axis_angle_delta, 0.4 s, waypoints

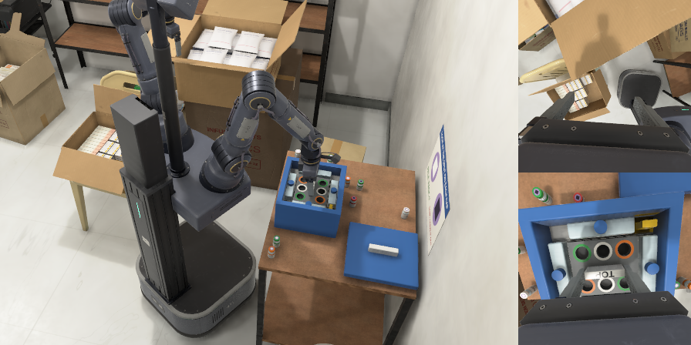R 263 -411 134, 7 -10 -99, -84 -54 0, 69. L 311 455 292, 0 0 -100, 0 -100 0, 110. Base. Camera -754 -1111 1436, 51 48 -72, 71 -71 2

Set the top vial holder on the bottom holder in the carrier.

right position: 0.0 0.0 -1.1; gripper: 6.0
base: 0.0 0.0 0.0
